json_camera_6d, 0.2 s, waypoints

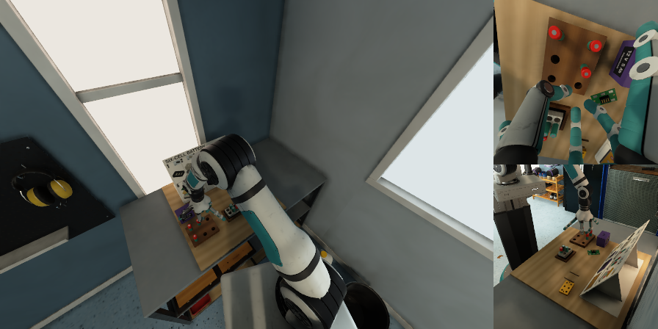R -229 262 898, 0 71 70, 2 -70 71, 30, tips 0 -23 147, 112 -37 129, 13 18 147, -13 19 147, -113 -37 129. Base. Camera 1739, 0 -71 -70
{"arm": {"position": [-0.229, 0.262, 0.898], "rotation": [-1.000, -0.012, 0.017, 0.021, -0.700, 0.714], "gripper": 0.030, "thumb": [0.000, -0.023, 0.147], "index": [0.112, -0.037, 0.129], "middle": [0.013, 0.018, 0.147], "ring": [-0.013, 0.019, 0.147], "little": [-0.113, -0.037, 0.129]}, "base": [0.000, 0.000, 0.000]}

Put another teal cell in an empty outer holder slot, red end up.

{"arm": {"position": [-0.260, 0.276, 0.894], "rotation": [-0.999, -0.030, 0.025, 0.038, -0.699, 0.714], "gripper": 0.030, "thumb": [0.000, -0.022, 0.147], "index": [0.113, -0.037, 0.129], "middle": [0.013, 0.018, 0.147], "ring": [-0.013, 0.019, 0.146], "little": [-0.112, -0.036, 0.129]}, "base": [0.000, 0.000, 0.000]}
